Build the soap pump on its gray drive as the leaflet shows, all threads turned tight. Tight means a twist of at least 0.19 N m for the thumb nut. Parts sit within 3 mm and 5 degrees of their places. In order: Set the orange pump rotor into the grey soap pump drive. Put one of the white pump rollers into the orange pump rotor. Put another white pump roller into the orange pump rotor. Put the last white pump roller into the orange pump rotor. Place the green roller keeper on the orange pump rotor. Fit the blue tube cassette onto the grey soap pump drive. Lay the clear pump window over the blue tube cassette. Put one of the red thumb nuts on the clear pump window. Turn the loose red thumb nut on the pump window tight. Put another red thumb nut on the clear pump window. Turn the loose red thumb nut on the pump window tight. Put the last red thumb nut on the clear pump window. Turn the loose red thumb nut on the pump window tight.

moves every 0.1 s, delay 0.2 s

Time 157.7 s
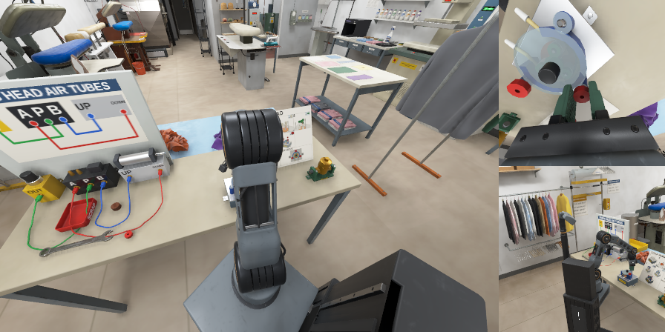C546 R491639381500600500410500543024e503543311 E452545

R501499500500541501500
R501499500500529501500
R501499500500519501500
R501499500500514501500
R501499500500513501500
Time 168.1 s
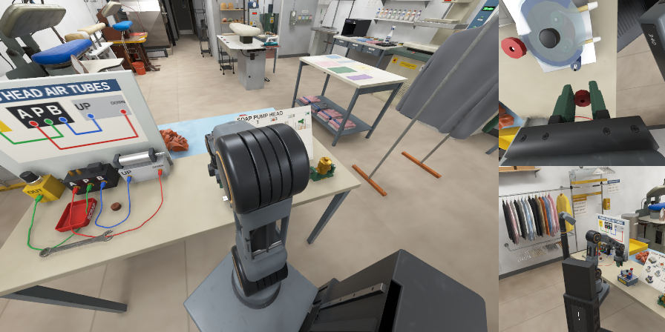C546 R480631357498600500526500404025e505538288 E452545

R507508503
hold
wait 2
R500501501
R501502502
R502503502499500499500
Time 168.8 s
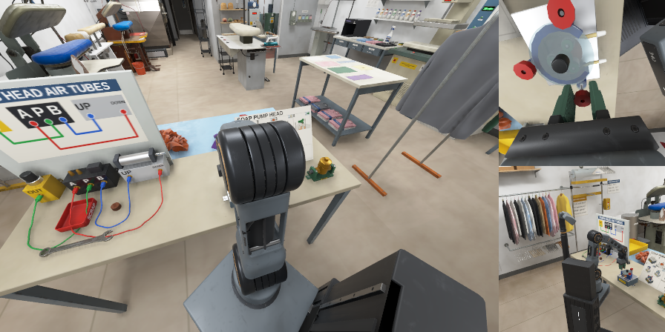C546 R486634360499600500529500404025e505538291 E452545

R501504501
R500505501
R500505500
R500505500
R500506499
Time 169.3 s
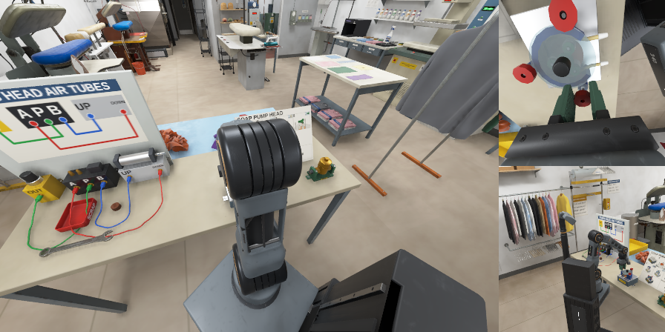C546 R486636361500600499529499404025e505539293 E452545

R500507499500500500500
R500500500
hold
hold
hold
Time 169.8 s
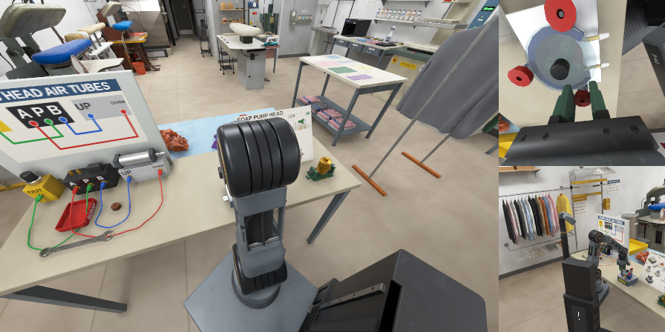C546 R486638360500600499529499404025e505539294 E452545

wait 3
R501501500
R501503500
R500504500
hold
hold
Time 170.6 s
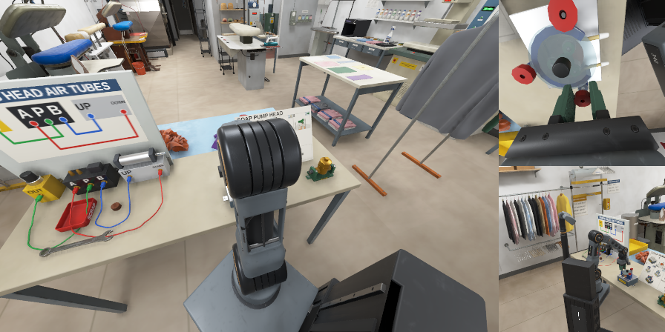C546 R486637361499600499529499404025e505539294 E452545

R501501500
R501501500
hold
R500503500
R500503500
